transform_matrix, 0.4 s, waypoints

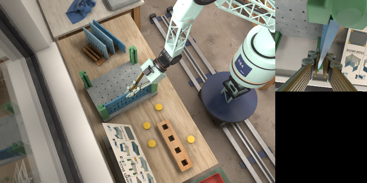R 888 -115 202, 82 7 -57, -8 100 0, 8. Camera 1060 443 1545, -15 -37 -92, -90 43 -3
matrix: -0.568 -0.084 0.819 0.888 -0.047 0.996 0.070 -0.115 -0.822 0.002 -0.569 0.202; gripper: 0.008

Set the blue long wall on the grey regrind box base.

matrix: -0.574 -0.076 0.816 0.888 -0.046 0.997 0.060 -0.115 -0.818 -0.003 -0.576 0.201; gripper: 0.031
